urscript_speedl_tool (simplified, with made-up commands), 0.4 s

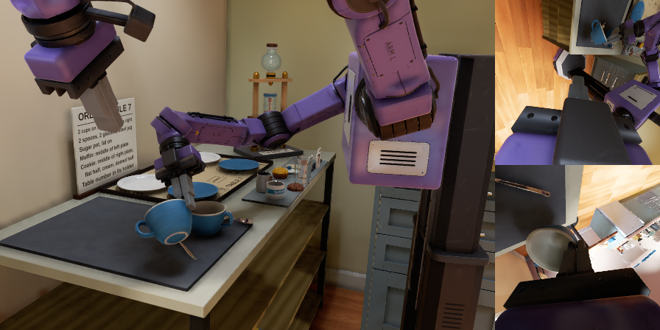R -119 325 866, 26 65 -71, 90 -44 -7, 6. L -173 97 553, 15 85 51, 35 -53 77, 0. Base. Camera 464, 1 26 96, 100 -2 0

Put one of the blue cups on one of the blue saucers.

right: speedl(in_tool([-0.003, 0.042, -0.164, 0.52, -0.06, 0.40]), a=5)
right: rq_move(255)
left: speedl(in_tool([0.000, 0.000, 0.000, 0.00, 0.00, 0.00]), a=5)
left: rq_move(254)
set_base([0.000, 0.000, 0.000])
